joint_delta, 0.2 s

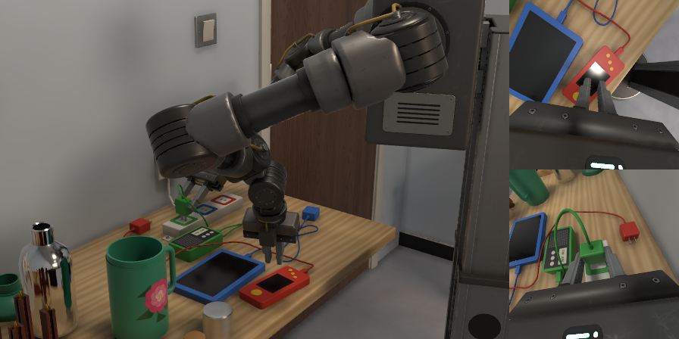R joints 57 38 -105 64 -2 25 -122, 601 -214 72, 34 75 -57, 91 -41 0, 37. L joints 69 15 -120 114 -43 -32 83, 319 37 85, -1 -32 -95, -100 3 0, 14. Torso joints 881. Base. Camera 60 1353 811, 21 -91 -36, -97 -22 0

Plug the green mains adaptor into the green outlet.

R496496500492502503499490 B500500500
